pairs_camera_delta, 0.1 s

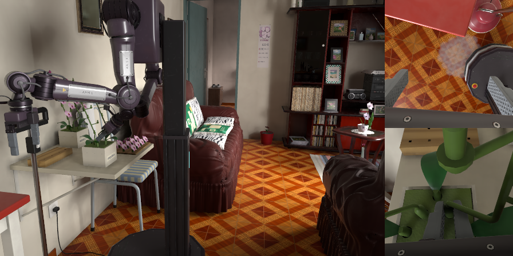R -481 52 1576, -72 64 27, 15 -23 96, 12. L -545 59 997, 0 97 23, 4 -23 97, 110. Base. Camera 542, 0 -97 -23

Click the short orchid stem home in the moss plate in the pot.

R: position x=+0 y=+2 z=+0 grip=-12 | L: position x=+0 y=+0 z=+0 rotation rx=+0.0 ry=+0.0 rz=-0.1 | base forward=+0 left=+0 turn_left=+0.0
